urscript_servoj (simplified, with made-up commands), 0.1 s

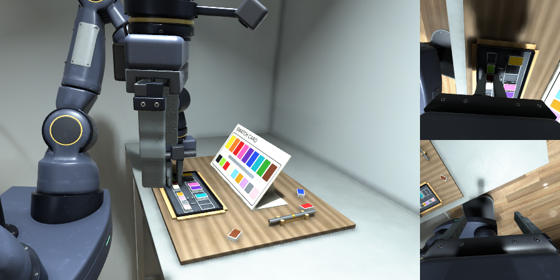R joints -37 -2 -14 97 -19 93 23, 340 -201 287, 0 0 -100, 0 -100 0, 110. L joints 11 9 7 133 -32 41 130, 305 250 34, 1 -1 -100, 94 34 0, 15. Torso joints 430. Base. Camera 385 -518 406, 2 95 -31, 100 -1 4
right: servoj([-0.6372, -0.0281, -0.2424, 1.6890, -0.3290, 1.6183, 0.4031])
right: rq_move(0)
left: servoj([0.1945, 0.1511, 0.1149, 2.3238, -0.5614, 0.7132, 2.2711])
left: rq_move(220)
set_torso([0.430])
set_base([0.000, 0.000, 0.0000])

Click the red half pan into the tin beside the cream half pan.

right: servoj([-0.6375, -0.0271, -0.2421, 1.6868, -0.3289, 1.6197, 0.4030])
left: servoj([0.1924, 0.1537, 0.1143, 2.3243, -0.5628, 0.7120, 2.2747])
left: rq_move(185)
set_base([0.000, 0.000, -0.0002])
